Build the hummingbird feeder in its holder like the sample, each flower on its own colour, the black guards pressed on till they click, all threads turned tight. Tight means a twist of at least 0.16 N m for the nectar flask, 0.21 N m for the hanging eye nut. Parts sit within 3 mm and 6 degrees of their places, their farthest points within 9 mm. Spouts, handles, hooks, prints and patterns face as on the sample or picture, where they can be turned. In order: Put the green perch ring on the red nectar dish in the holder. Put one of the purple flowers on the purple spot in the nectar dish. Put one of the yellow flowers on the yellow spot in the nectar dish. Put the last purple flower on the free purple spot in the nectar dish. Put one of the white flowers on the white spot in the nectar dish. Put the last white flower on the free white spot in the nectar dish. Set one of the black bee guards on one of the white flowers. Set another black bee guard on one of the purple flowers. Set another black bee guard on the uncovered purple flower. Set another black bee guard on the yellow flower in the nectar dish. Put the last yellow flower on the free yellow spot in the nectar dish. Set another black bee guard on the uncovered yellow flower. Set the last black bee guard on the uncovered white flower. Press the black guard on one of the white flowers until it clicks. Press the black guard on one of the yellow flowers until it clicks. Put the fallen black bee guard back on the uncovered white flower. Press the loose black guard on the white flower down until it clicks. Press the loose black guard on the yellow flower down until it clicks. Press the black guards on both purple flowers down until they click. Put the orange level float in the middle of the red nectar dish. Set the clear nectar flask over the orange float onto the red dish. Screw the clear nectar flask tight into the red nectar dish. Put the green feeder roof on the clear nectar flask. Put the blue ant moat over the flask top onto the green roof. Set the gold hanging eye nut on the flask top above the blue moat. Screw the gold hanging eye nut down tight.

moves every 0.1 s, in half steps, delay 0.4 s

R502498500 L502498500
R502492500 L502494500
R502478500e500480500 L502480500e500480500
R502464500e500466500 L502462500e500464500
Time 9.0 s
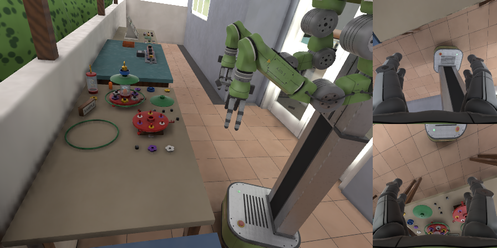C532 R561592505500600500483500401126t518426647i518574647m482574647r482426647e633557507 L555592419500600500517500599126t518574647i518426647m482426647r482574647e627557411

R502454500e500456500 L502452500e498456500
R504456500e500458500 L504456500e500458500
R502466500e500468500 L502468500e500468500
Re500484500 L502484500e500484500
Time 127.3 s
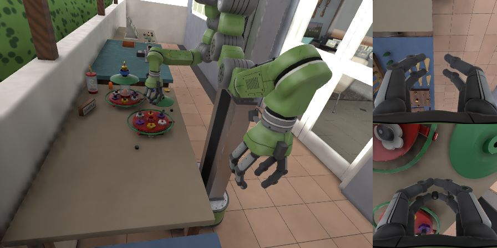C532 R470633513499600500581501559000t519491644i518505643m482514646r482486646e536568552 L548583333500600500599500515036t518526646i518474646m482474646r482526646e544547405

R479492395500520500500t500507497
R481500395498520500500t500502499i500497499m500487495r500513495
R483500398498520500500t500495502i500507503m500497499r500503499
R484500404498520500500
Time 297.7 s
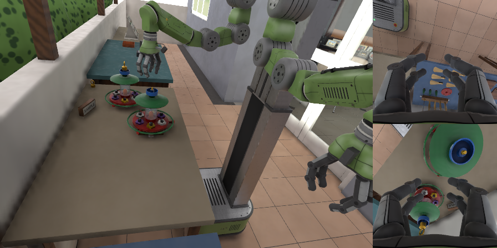C532 R464585492500600499453499412052t518466646i518534646m482534646r482466646e533544520 L588580322500600500538500407036t518526647i518474647m482474647r482526647e584539396

R464498609502488500500
R466498609500490500500
R466498609500490502500
R466500607502490502500
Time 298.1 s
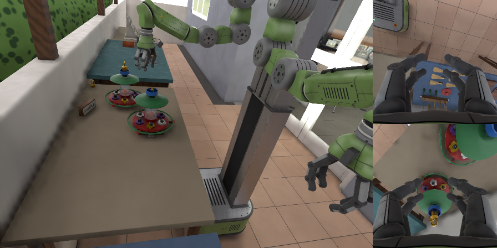C532 R457585514501600500460500408052t518466646i518534646m482534646r482466646e531542527 L588580322500600500538500407036t518526647i518474647m482474647r482526647e584539396

R467498605502490502500
R469500603502490500500
R472498596500490500500
R475498580500490500500
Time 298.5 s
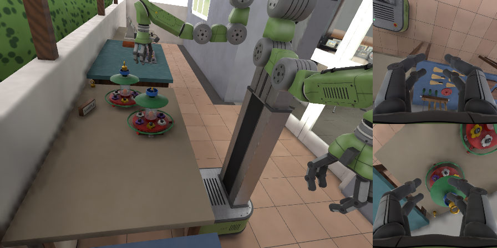C532 R450585536501600499467499406052t518466646i518534646m482534646r482466646e525540534 L588580322500600500538500407036t518526647i518474647m482474647r482526647e584539396

R481498564502490502500
R487500545502492502500
R493498531502494502500e491488511
R496498516
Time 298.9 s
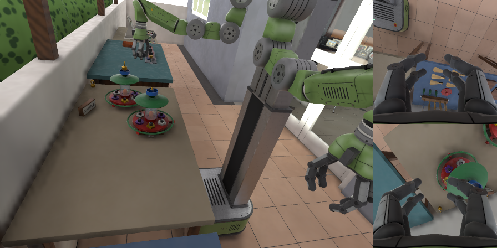C532 R443585556501600499474499403052t518466646i518534646m482534646r482466646e518537542 L588580322500600500538500407036t518526647i518474647m482474647r482526647e584539396

hold
R502500500500500500500
hold
hold
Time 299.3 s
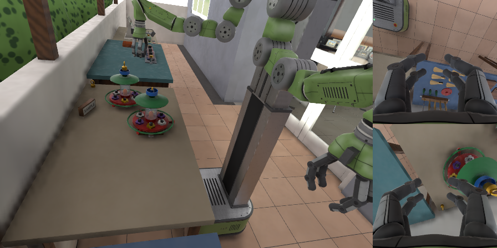C532 R441585565500600500480500402052t518466646i518534646m482534646r482466646e514534547 L588580323500600500538500407036t518526647i518474647m482474647r482526647e584539396

B504499500
B512497500
B522495500
B531493500
B539491501
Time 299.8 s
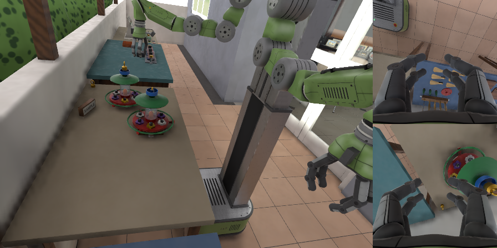C532 R440585565500600500480500402052t518466646i518534646m482534646r482466646e514534547 L588580322500600500538500407036t518526647i518474647m482474647r482526647e584539396

R492506503 B546489501
B551488500
B555487500
B557487500
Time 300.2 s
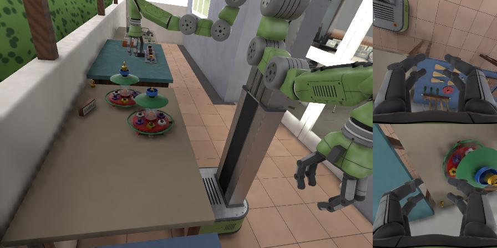C532 R432584565500600500480500402052t518466646i518534646m482534646r482466646e506534547 L580580323499600500538500407036t518526647i518474647m482474647r482526647e577539397

B558487501
B558487501
B557487501
B554487500
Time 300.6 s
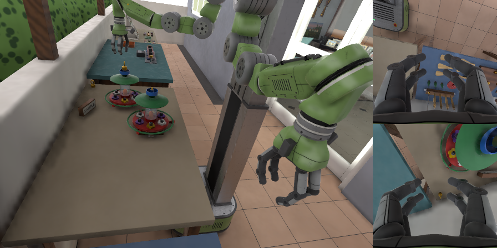C532 R409585566500600500480500402052t518466646i518534646m482534646r482466646e486534548 L557580324500600500538500407036t518526647i518474647m482474647r482526647e556539398

B549488500
L506498503 B542490500
B535492500
B527494500
